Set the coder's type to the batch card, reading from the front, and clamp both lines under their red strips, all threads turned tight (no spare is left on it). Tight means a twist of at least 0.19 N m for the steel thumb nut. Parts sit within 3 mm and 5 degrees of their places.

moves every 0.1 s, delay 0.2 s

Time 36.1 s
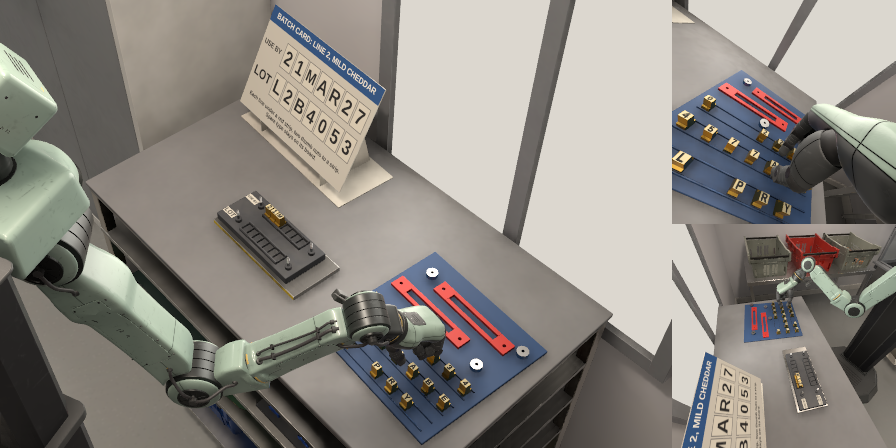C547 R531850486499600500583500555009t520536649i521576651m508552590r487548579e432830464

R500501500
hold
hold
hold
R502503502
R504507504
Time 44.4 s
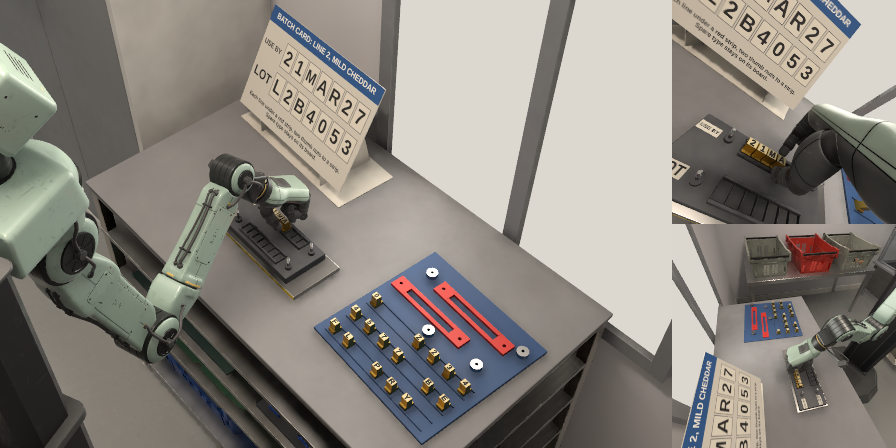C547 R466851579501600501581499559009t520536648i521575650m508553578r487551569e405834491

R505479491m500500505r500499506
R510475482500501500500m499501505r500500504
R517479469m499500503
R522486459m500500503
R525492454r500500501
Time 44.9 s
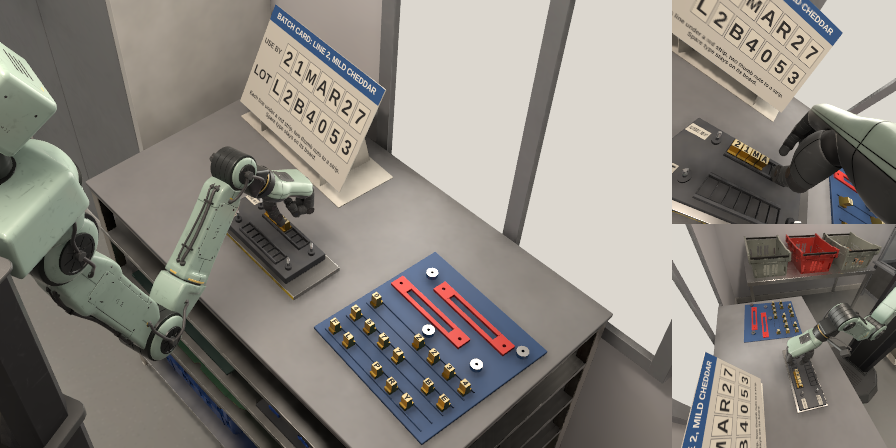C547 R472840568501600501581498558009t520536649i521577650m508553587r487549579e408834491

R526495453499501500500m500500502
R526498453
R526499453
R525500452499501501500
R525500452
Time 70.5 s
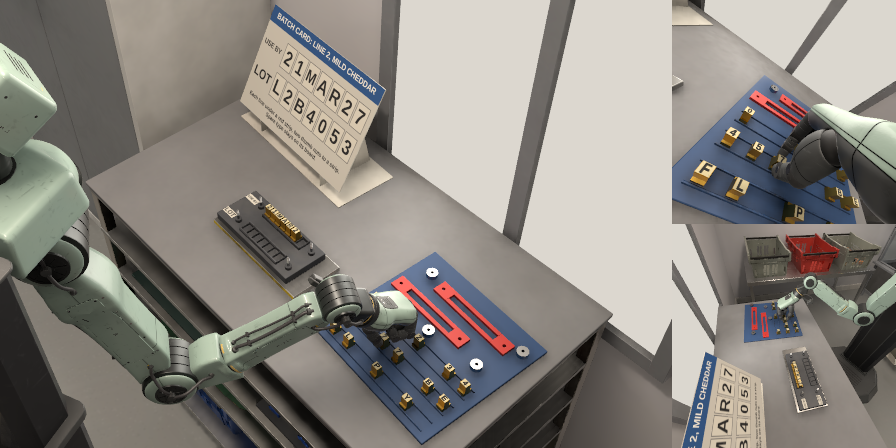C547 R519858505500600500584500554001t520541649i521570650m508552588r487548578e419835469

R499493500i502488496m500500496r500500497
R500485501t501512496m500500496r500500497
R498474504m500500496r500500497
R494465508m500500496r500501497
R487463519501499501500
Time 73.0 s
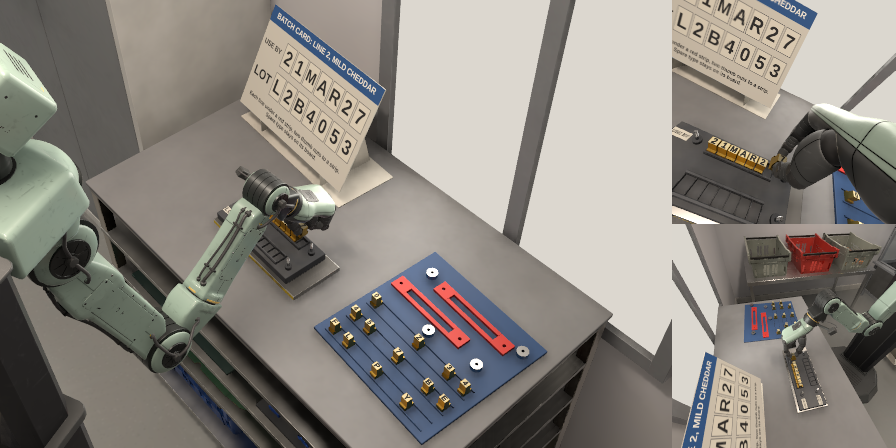C547 R477843567487598514581502559001t520542648i522570650m508554576r487552568e412834486

R498507499502501498500
R497513499503501496500
R497515499502501497500
R498513500
R499509501
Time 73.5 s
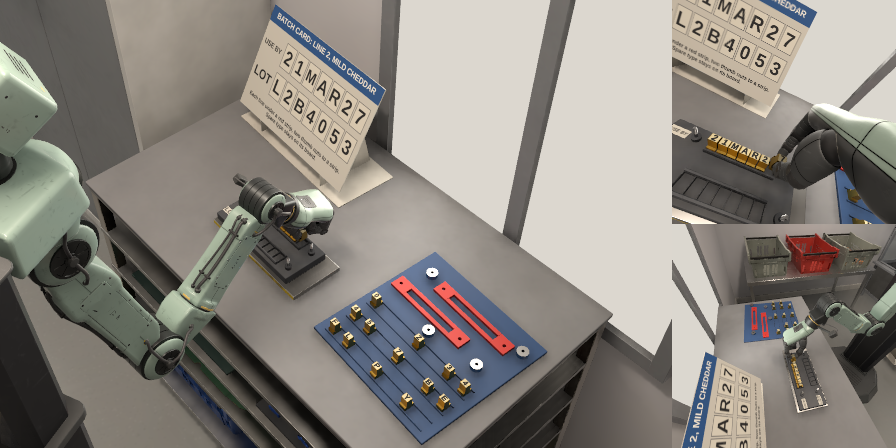C547 R476848567491598517582497557001t520542648i522570650m508554576r487552568e407836482

R500506501
R501503499499500499500
R501501498498500498500
R499500501496500496500
R498501503493500494500
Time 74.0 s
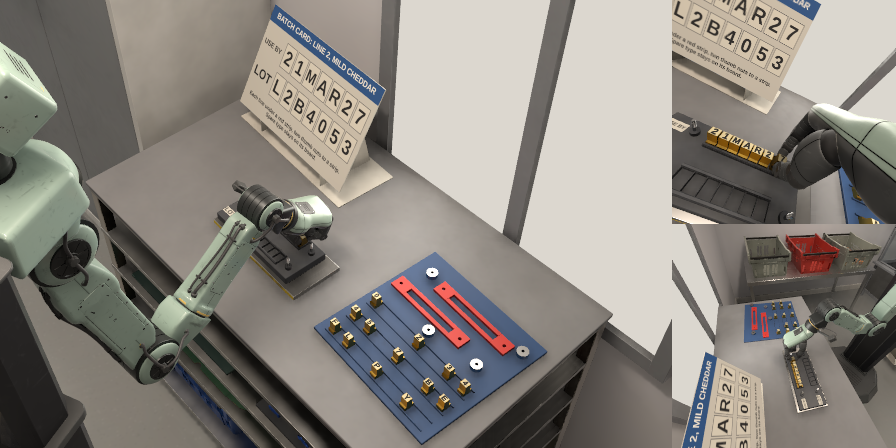C547 R477851567493599515582497557000t520542648i522570650m508554576r487552568e406836481

R496502504491500492500
R496502504492500493500
R497501503495500496500
R499500501
hold
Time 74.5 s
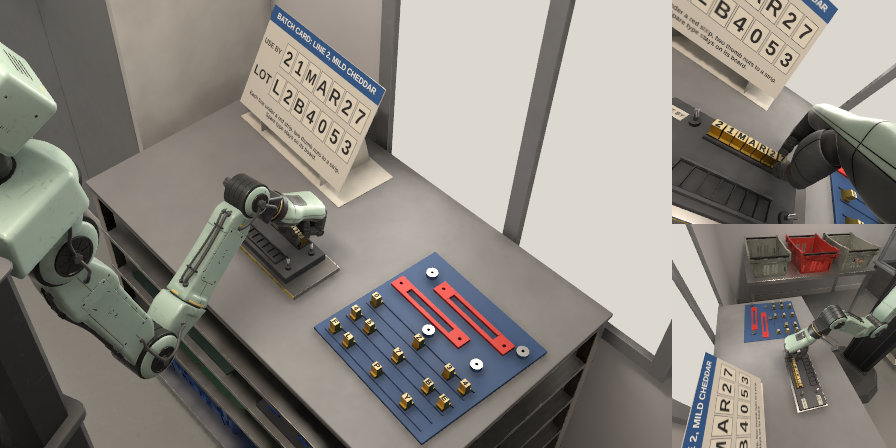C547 R475852568504600503581495558000t520542648i522570650m508554576r487552568e405836484

hold
hold
Rt501506498i501494498
R500499500t501500500i500499500
Rt500499500i500501500
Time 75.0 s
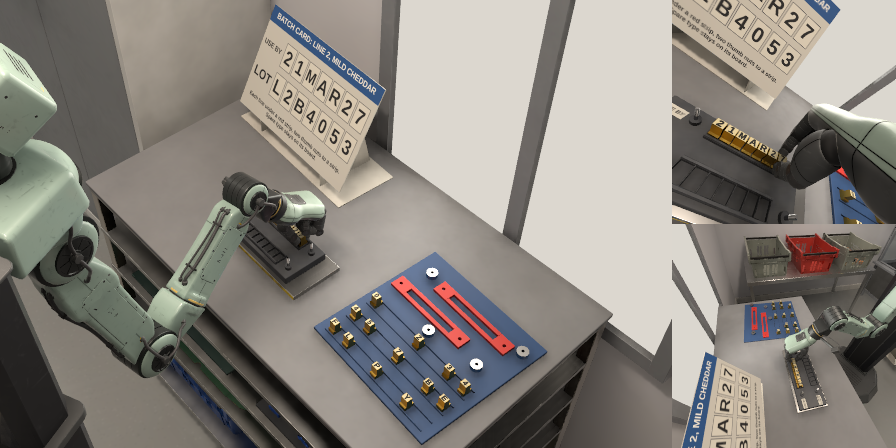C547 R475852568504600503581495558001t520542648i522570650m508554576r487552568e405836485

hold
Rt500499500i500501500
Ri500501500
Rt500496500i499504500
hold
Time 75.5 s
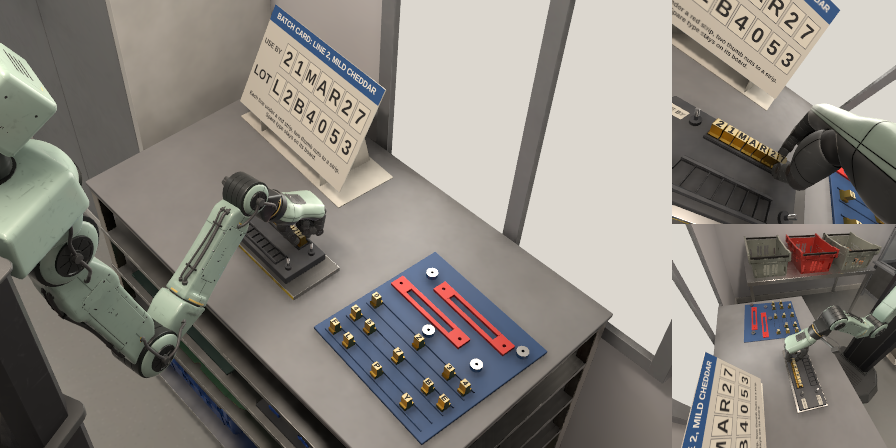C547 R475852568503600503581495558004t520540649i521572650m508554576r487552568e405836485

Rt500498500m500499503r500499503
R500499500t500499500m500500505r500499506
R500493500m500497507r500499506
R501487498m500499508r500499506
R504481490m500501505r500498505
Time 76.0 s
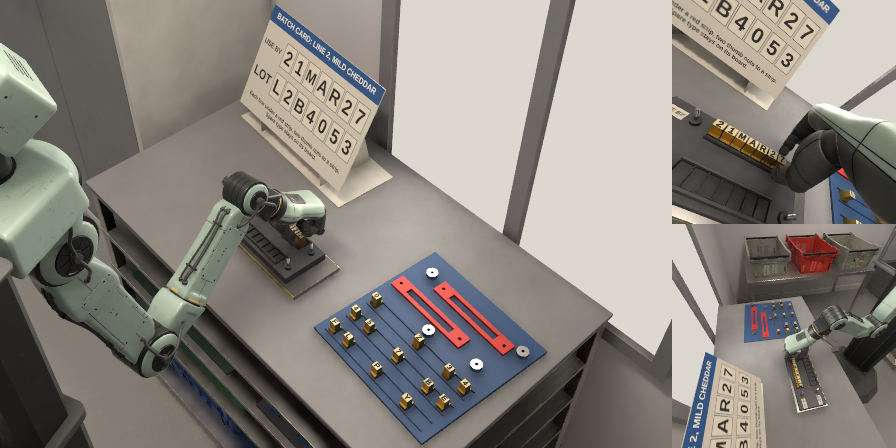C547 R475850568503600503581495558009t520536649i521576651m508552581r487551573e406836485

R508478480m500502504r500498504
R513481467499500501500m500500503r500499503
R517487456m499500503
R519493450499501501500
R520496450
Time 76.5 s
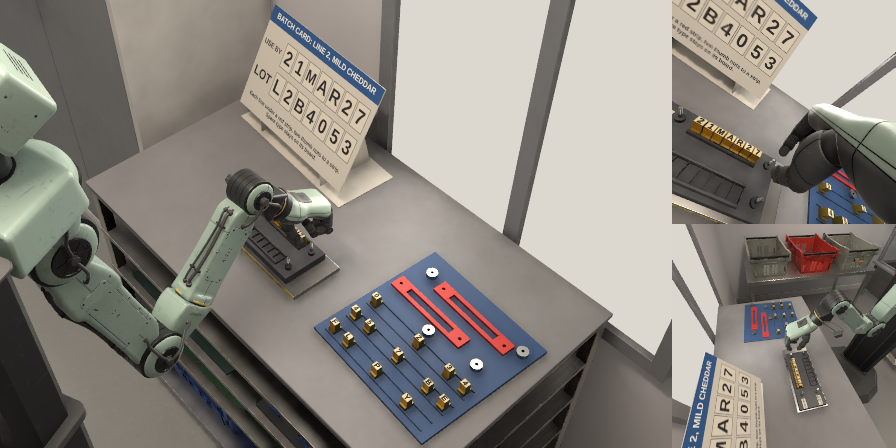C547 R481841554503600503581496558009t520536649i521576651m508552588r487548579e408836482

R520499450498500501500m500500501
R520501450498500501500
R520503450499501501500
R519506450499501501500
R518510453498501501500
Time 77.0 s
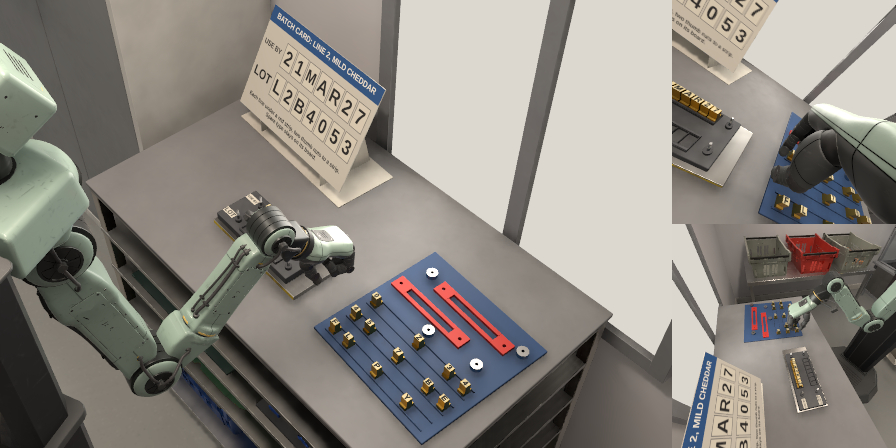C547 R493841523501600502582498557009t520536649i521576651m508552589r487548580e409837473

R517513458
R513517468
R508519478
R504516489
R501512496
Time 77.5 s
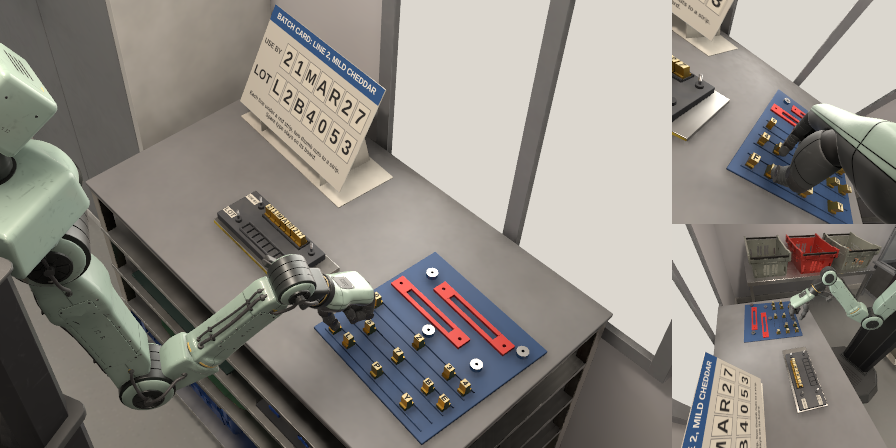C547 R499848505500600501582500557009t520536649i521576651m508552589r487548580e407838468

hold
R500502500
hold
R500500500
hold
hold
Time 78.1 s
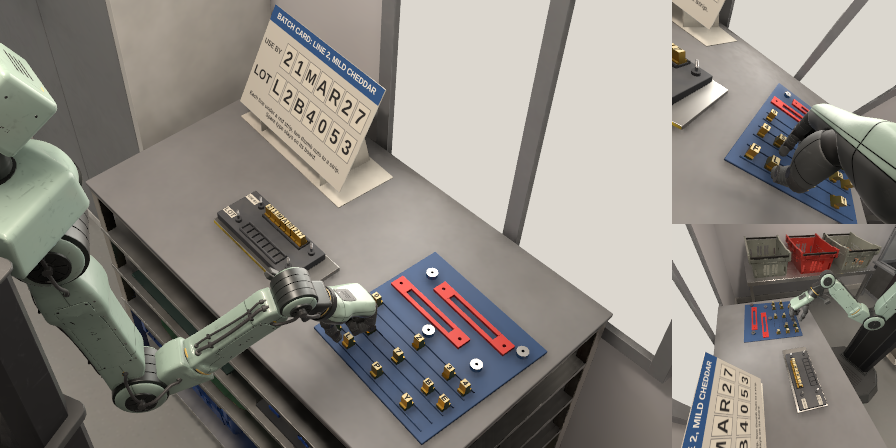C547 R499851504500600500582500557009t520536649i521576651m508552589r487548580e405838467

R503503502500501500500
R505507504
R504511504500501500500
R502513502500501500500
R501512501
R500508500
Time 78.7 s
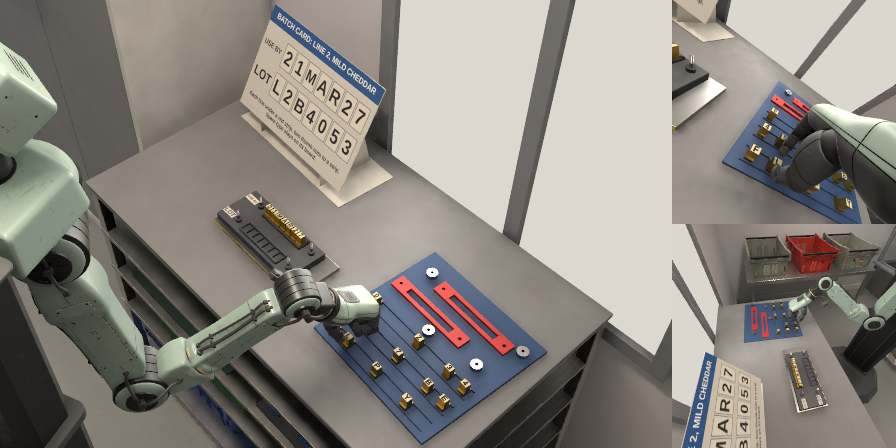C547 R501856506500600500583500555009t520536649i521576651m508552590r487548580e405838467

R500504500
hold
hold
Rt500502500i501497500
Rt500505500i501494500
Ri501494500
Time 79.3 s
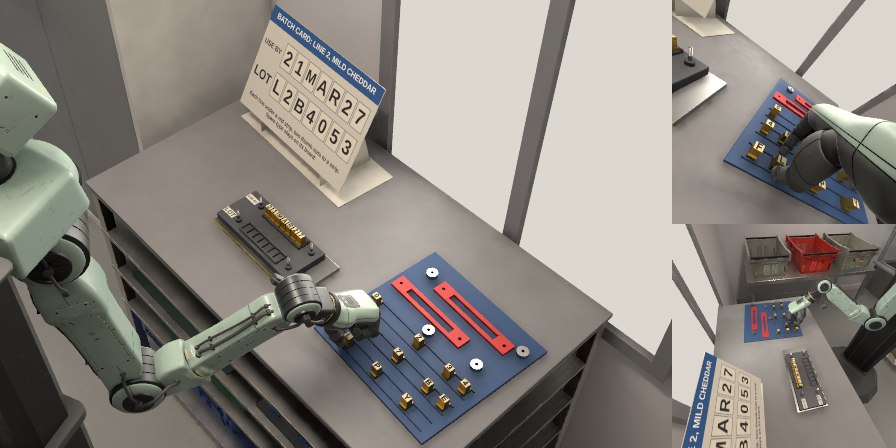C547 R501858506500600500583500555007t520537649i521574651m508552590r487548580e404838467

Rt500505500i501493500
Rt500499500i500495500
Rt500504499i500495498m500500499r500500499
Rt501509497i501491496m500500496r500500497
Rt501513496i502489496r500500496
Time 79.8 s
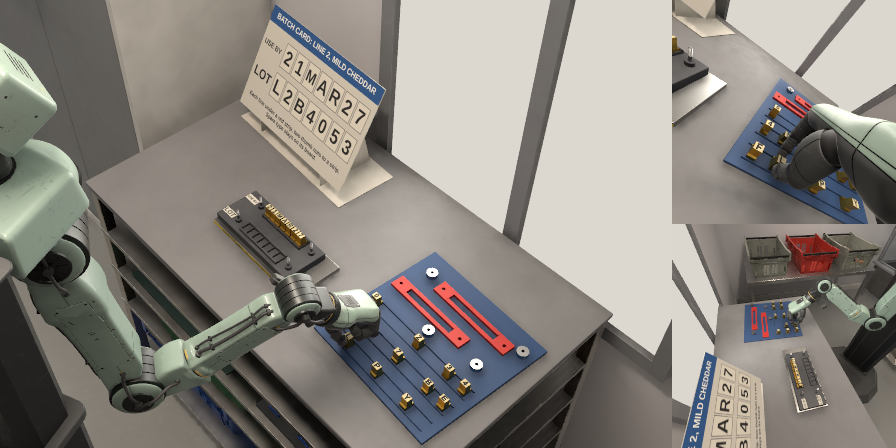C547 R501858506500600500583500555003t519539649i521569651m508553589r487548580e404838467

R500499500m500500496r500500496
R500493500m500500496r500500497
R499484501i502488496m500500496r500500497
R497472504m500500496r500500497
R493462509m500500496r500501497
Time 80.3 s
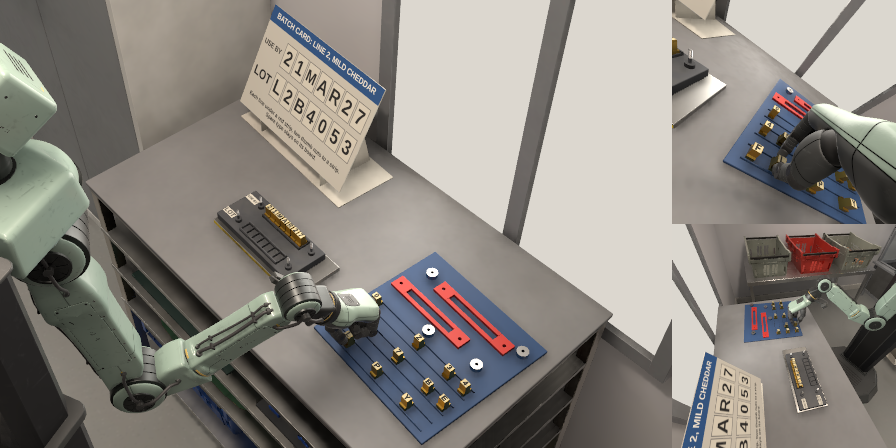C547 R501855506500600500583500555001t519541648i522569651m508553583r487549574e405838467

R485462519501500501500m500500496r500501497
R477468530502499502500
R472477538502499503500m500501497r500501497
R468486542503499503500
R467493544503499503500
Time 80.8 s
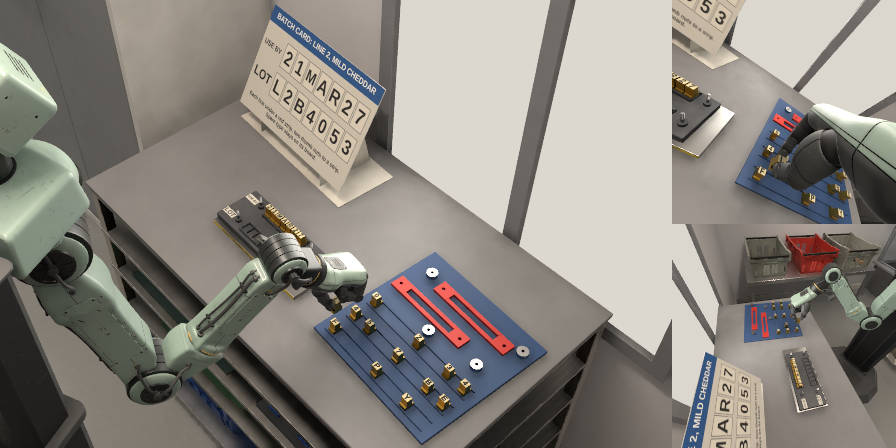C547 R490837521498600503583500556001t519541648i522569650m508554577r487550569e410837472

R466497543503499503500t502511497r500501499
R466499543503499502500
R467500543503499502500
R467500544503499503500
R467501544503499503500
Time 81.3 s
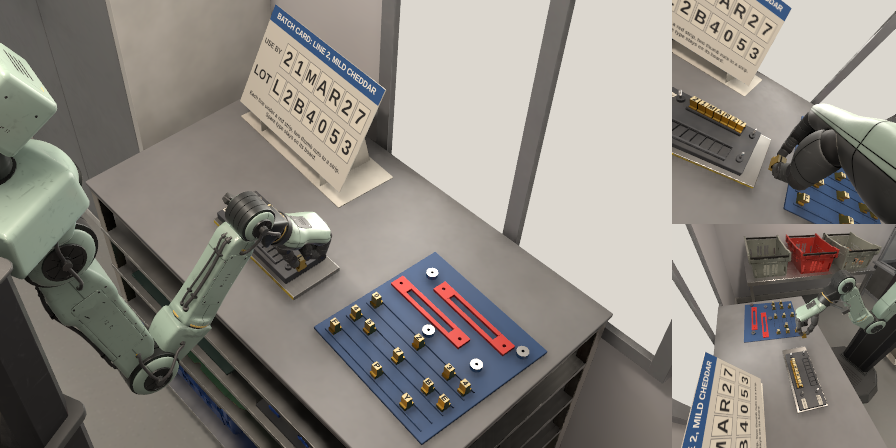C547 R471835545494600507582501557001t520541648i522569650m508554576r487551567e406837478

R467502543504498503500
R467502542504498503500
R468504541503499502500
R471507539503499502500
R476510531503499502500
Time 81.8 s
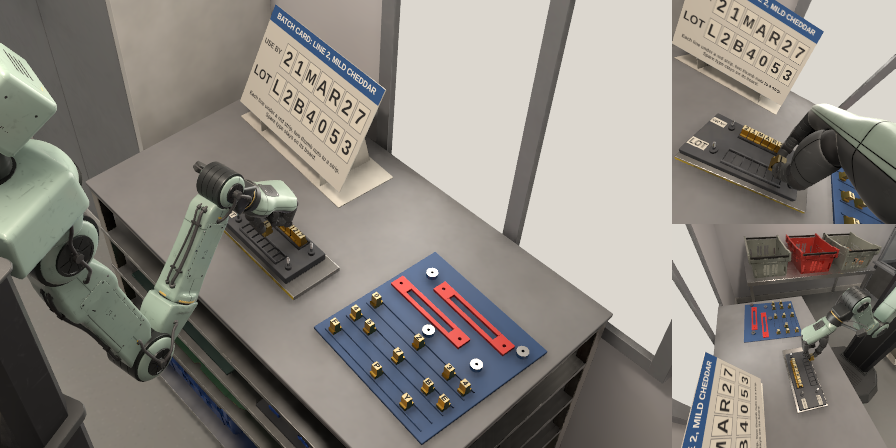C547 R455837567490599512581501558001t520541648i522569650m508554576r487551567e403836484

R482512523
R490512513
R496509505501500501500
R499505501
hold
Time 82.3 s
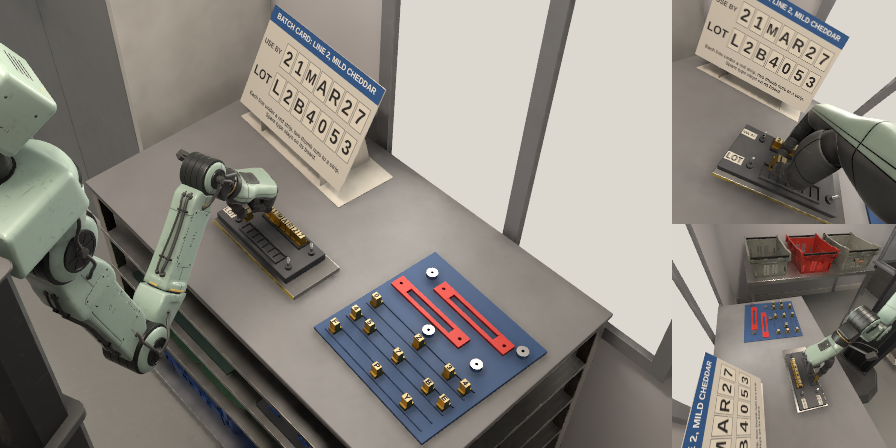C547 R446843578488598514581502559001t520541648i522569650m508554576r487551567e400836486

hold
hold
hold
R499506499501501499500
R498513499502501497500
R498514500502501498500
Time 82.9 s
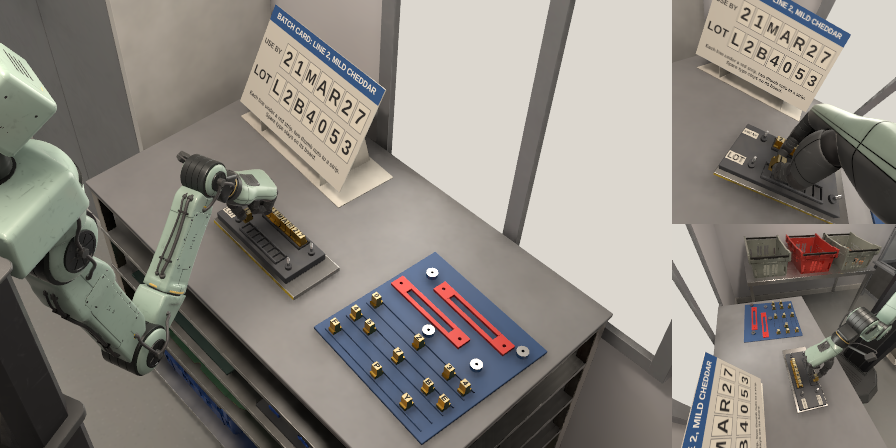C547 R446845578489598515581500558001t520541648i522569650m508554576r487551567e399837485

R499513501
R500509501
R500506500
R501502499500500499500
R501501499498500498500
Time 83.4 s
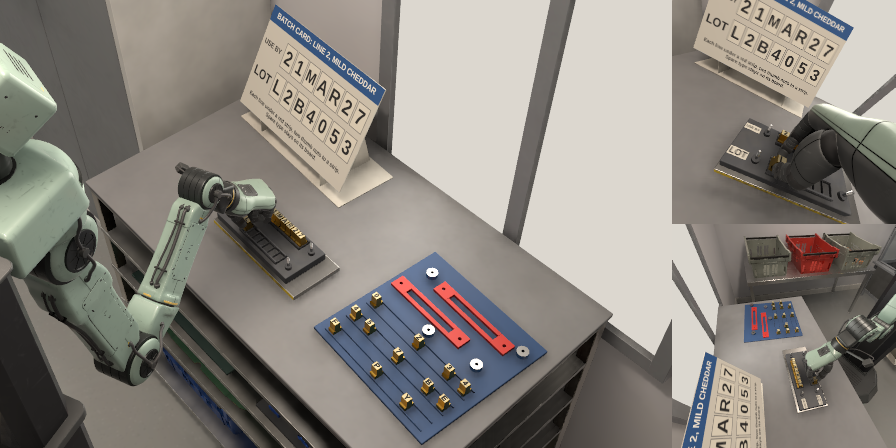C547 R446850579490598516582499558001t520541648i522569650m508554576r487551567e397838480

R499501501495500496500
R498501503493500493500
R496502504491500492500
R496502504492500493500
R498501503495500496500
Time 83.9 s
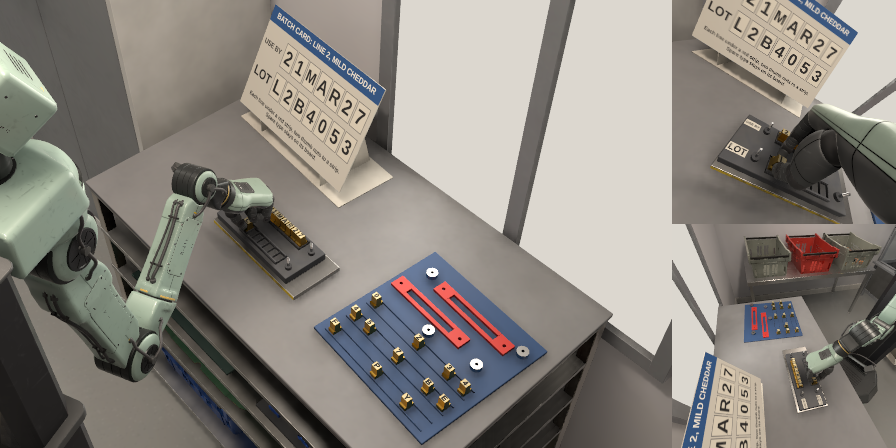C547 R446851579499600506581497558001t520541648i522569650m508554576r487551567e397837484

hold
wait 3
Rt501506498i501494498
R500499500t501500500i500499500
Rt500499500i500501500
hold
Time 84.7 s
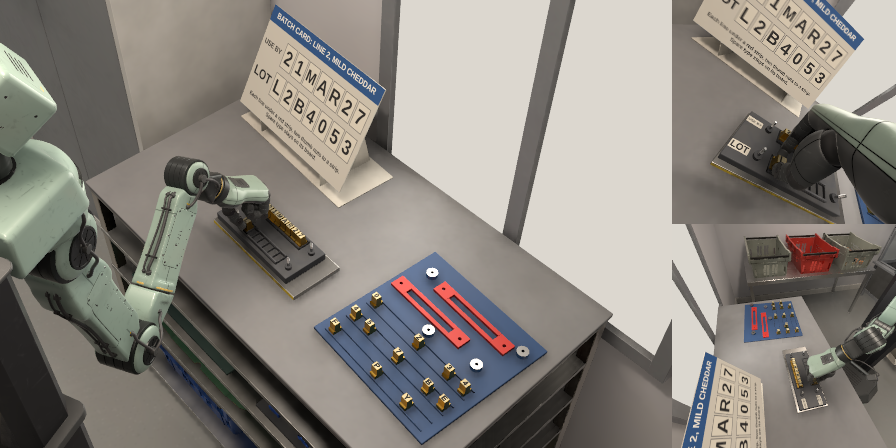C547 R445851579503600502581497558002t520540648i522569651m508554576r487551567e397837486

Rt500499500i500501500
Ri500501500
Rt500495500i499505500m500500501r500500501
Ri499506499m500501504r500498506
Rt500497500m500500506
R500499500t500502500i500501500m500499505r500499507
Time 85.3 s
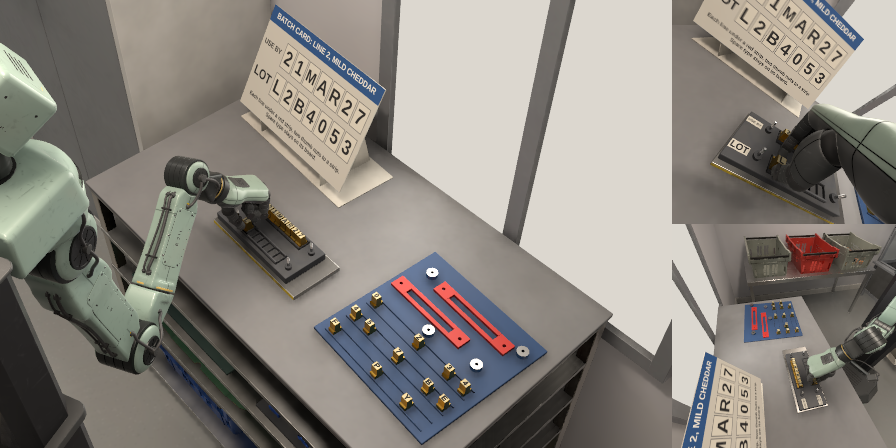C547 R445851579503600502581497558010t520535649i521574650m508554577r487551569e397837486

R500493500t500503500i500499500m500497506r500499506
R501486499m500498506r500499505
R508480493r500499503
R517477486m500500503r500500502
R529479476m500501502
